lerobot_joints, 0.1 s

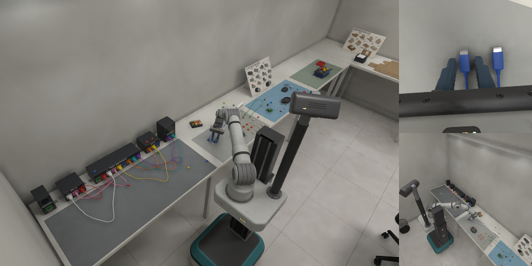R joints 132 73 58 12 72 -159, -317 -488 17, 39 15 -91, 37 -93 0, 29. Torso joints 584. Base. Camera 916 386 1419, -57 -48 -66, -68 73 6
{"j1.pos": 131.7, "j2.pos": 72.9, "j3.pos": 57.9, "j4.pos": 11.7, "j5.pos": 72.1, "j6.pos": -159.1, "grip.pos": 26, "t1.pos": 583.8, "forward.pos": 0.0, "left.pos": 0.0, "turn_left.pos": 0.0}

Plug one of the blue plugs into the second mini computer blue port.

{"j1.pos": 131.6, "j2.pos": 73.1, "j3.pos": 58.0, "j4.pos": 11.7, "j5.pos": 71.7, "j6.pos": -159.2, "grip.pos": 26, "t1.pos": 583.8, "forward.pos": 0.1, "left.pos": 0.0, "turn_left.pos": 0.0}
